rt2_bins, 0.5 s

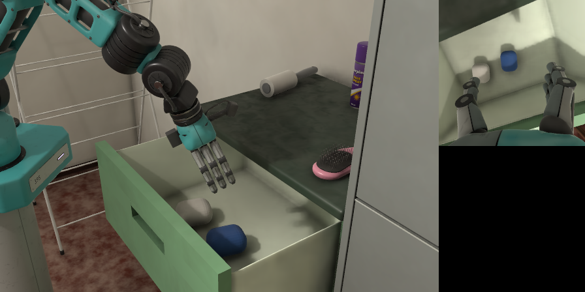R 594 -72 984, 32 17 -93, 47 -88 0, 106, tips 0 -61 122, 19 60 123, 0 60 123, -19 60 123. Camera 777 -881 1477, -18 86 -47, 98 20 -1

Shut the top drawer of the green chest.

0 70 69 153 136 115 139 0 128 128 128 128 128 128 128 128 128 128 128 128
